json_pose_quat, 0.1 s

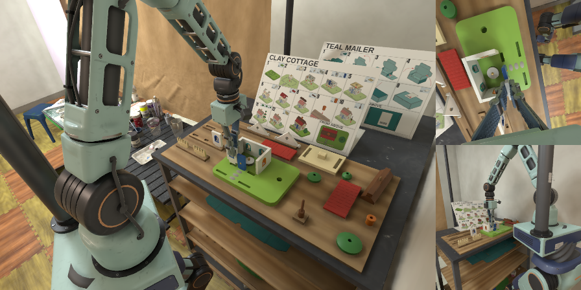R 390 203 100, 0 0 -100, -93 -36 0, 8. Base. Camera 113 -353 598, 30 74 -61, 89 -45 -11
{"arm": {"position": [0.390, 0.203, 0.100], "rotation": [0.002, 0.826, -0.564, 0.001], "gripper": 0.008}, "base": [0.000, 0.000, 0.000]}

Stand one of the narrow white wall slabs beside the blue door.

{"arm": {"position": [0.391, 0.204, 0.096], "rotation": [0.002, 0.826, -0.564, 0.002], "gripper": 0.000}}
